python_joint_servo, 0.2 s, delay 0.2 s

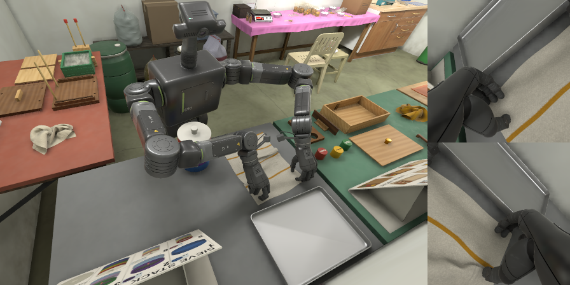R joints 102 13 -103 101 54 -79 97, 509 32 16, -2 1 -100, 100 -2 -2, 62, tips 15 7 124, 24 84 126, 7 84 125, -10 40 66, -21 39 59. L joints 100 56 -101 106 64 -54 45, 549 230 15, -4 1 -100, -97 25 4, 28, tips 15 -24 124, 21 -66 124, 4 -67 124, -12 -69 121, -28 -72 109. Torso joints 192. Base. Camera 763 -392 736, -55 42 -72, 56 82 5
right.servo_j([1.775, 0.227, -1.790, 1.764, 0.949, -1.382, 1.686])
right.gripper.move(0.062)
right.move_thumb(0.015, 0.007, 0.124)
right.move_index(0.024, 0.084, 0.126)
right.move_middle(0.007, 0.084, 0.125)
right.move_ring(-0.010, 0.040, 0.066)
right.move_little(-0.021, 0.039, 0.059)
left.servo_j([1.744, 0.975, -1.756, 1.845, 1.121, -0.938, 0.787])
left.gripper.move(0.028)
left.move_thumb(0.015, -0.024, 0.124)
left.move_index(0.021, -0.066, 0.124)
left.move_middle(0.004, -0.067, 0.124)
left.move_ring(-0.012, -0.069, 0.121)
left.move_little(-0.028, -0.072, 0.109)
torso.move(0.192)
base.move(0.000, 0.000, 0.000)

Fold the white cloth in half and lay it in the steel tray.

right.servo_j([1.766, 0.235, -1.790, 1.708, 0.959, -1.370, 1.662])
right.gripper.move(0.067)
right.move_thumb(0.015, 0.007, 0.125)
right.move_index(0.024, 0.088, 0.125)
right.move_middle(0.006, 0.092, 0.126)
left.servo_j([1.753, 0.902, -1.776, 1.730, 1.187, -0.887, 0.689])
left.gripper.move(0.034)
left.move_index(0.020, -0.075, 0.127)
left.move_middle(0.003, -0.071, 0.126)
left.move_ring(-0.012, -0.070, 0.121)
left.move_little(-0.027, -0.072, 0.109)
base.move(0.000, 0.000, -0.001)
